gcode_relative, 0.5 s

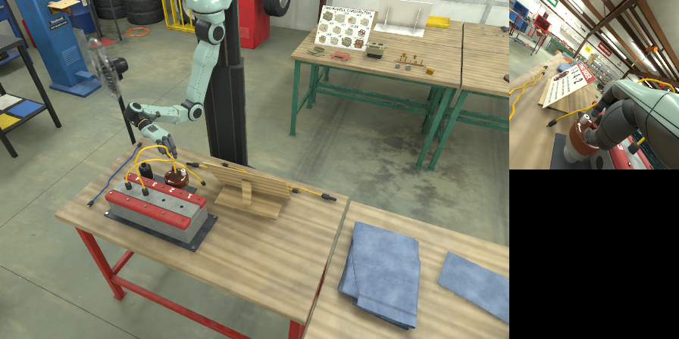R 582 -124 179, 27 37 -89, 56 70 45, 18, tips 20 30 149, 20 82 150, 8 53 90, -13 48 80. Base. Camera 1749 381 1186, -73 -8 -67, -9 100 -2

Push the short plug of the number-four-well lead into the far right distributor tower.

G91 G1 X-20.2 Y97.3 Z-71.8 A-19.4 B-12.5 C22.7 S18.3
